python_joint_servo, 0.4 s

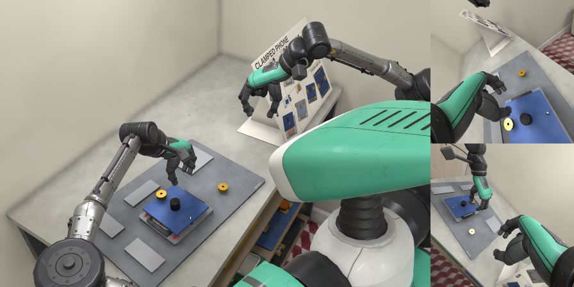R joints 124 64 -73 117 -81 82 -154, 467 -160 251, 1 0 -100, 84 54 1, 34, tips 15 22 124, 24 71 125, 6 72 125, -10 41 66, -21 39 60. L joints 119 42 -97 97 115 -58 -22, 539 44 109, -1 1 -100, -29 96 1, 37, tips 15 -21 125, 24 -73 125, 6 -73 125, -10 -40 65, -22 -39 59. Torso joints 154. Base. Camera -58 425 795, 59 -49 -64, -65 -76 -1
right.servo_j([2.163, 1.111, -1.270, 2.050, -1.417, 1.437, -2.692])
right.gripper.move(0.034)
right.move_thumb(0.015, 0.022, 0.124)
right.move_index(0.024, 0.071, 0.125)
right.move_middle(0.006, 0.072, 0.125)
right.move_ring(-0.010, 0.041, 0.066)
right.move_little(-0.021, 0.039, 0.060)
left.servo_j([2.085, 0.733, -1.697, 1.687, 2.010, -1.008, -0.392])
left.gripper.move(0.037)
left.move_thumb(0.015, -0.021, 0.125)
left.move_index(0.024, -0.073, 0.125)
left.move_middle(0.006, -0.073, 0.125)
left.move_ring(-0.010, -0.040, 0.065)
left.move_little(-0.022, -0.039, 0.059)
torso.move(0.154)
base.move(0.000, 0.000, 0.000)

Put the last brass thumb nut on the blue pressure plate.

right.servo_j([2.161, 1.112, -1.271, 2.051, -1.418, 1.435, -2.693])
left.servo_j([2.301, 0.538, -1.900, 1.920, 1.501, -0.868, 0.772])
left.gripper.move(0.036)
left.move_ring(-0.010, -0.040, 0.066)
left.move_little(-0.021, -0.039, 0.059)
